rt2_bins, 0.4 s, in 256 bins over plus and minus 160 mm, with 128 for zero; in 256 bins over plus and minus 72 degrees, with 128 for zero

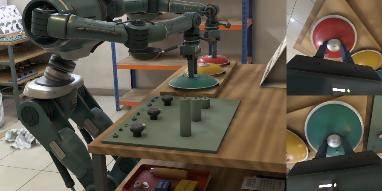R 461 134 66, 1 0 -100, 1 -100 0, 45. L 457 523 66, 1 0 -100, 48 -88 0, 45. Base. Camera 881 -1473 461, -35 89 -28, 93 35 -6

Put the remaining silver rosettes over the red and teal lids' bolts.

0 128 127 129 128 128 128 116 128 127 130 128 128 128 116 128 128 128
